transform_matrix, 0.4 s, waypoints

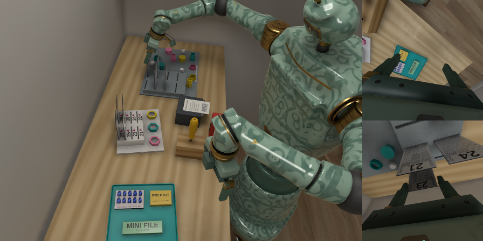R 527 -554 134, 29 -12 -95, 38 93 0, 74. L 521 245 277, 0 0 -100, 0 100 0, 110. Base. Camera 788 604 955, -26 -63 -73, -95 30 8
right matrix: -0.878 0.377 0.294 0.527 0.357 0.926 -0.121 -0.554 -0.318 -0.001 -0.948 0.134; gripper: 0.074
left matrix: -1.000 -0.001 0.000 0.521 -0.001 1.000 0.000 0.245 0.000 0.000 -1.000 0.277; gripper: 0.110
base: 0.000 0.000 0.000

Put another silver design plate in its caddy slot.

right matrix: -0.876 0.377 0.301 0.527 0.358 0.926 -0.116 -0.555 -0.322 0.006 -0.947 0.133; gripper: 0.036
